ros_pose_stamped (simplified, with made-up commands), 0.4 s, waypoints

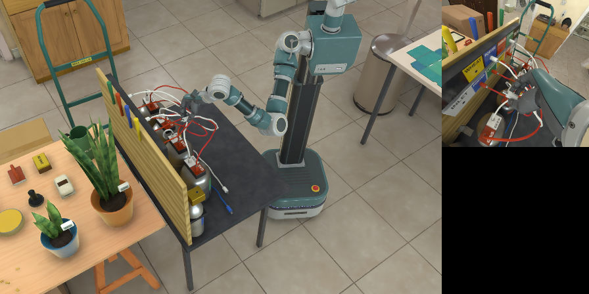R 326 -604 1106, 26 -29 -92, -81 -58 -4, 12, tips 15 33 125, 24 59 125, 7 60 124, -10 43 56, -22 42 51. Base. Camera 1500 -564 2334, -64 5 -77, 7 100 1
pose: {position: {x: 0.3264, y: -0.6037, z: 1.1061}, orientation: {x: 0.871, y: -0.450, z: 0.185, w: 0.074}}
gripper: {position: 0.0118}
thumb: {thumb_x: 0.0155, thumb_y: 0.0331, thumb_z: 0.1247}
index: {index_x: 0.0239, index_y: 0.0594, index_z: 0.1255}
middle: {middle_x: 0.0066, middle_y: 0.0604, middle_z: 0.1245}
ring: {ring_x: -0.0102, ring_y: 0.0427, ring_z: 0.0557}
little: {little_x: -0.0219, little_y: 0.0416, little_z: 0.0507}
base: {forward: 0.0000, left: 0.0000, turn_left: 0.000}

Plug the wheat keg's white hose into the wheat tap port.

pose: {position: {x: 0.3285, y: -0.6390, z: 1.0906}, orientation: {x: 0.859, y: -0.470, z: 0.203, w: 0.018}}
gripper: {position: 0.0000}
thumb: {thumb_x: 0.0165, thumb_y: 0.0484, thumb_z: 0.1197}
index: {index_x: 0.0224, index_y: 0.0512, index_z: 0.1222}
middle: {middle_x: 0.0062, middle_y: 0.0538, middle_z: 0.1216}
ring: {ring_x: -0.0107, ring_y: 0.0423, ring_z: 0.0561}
little: {little_x: -0.0214, little_y: 0.0414, little_z: 0.0510}
base: {forward: 0.0000, left: 0.0000, turn_left: 0.001}
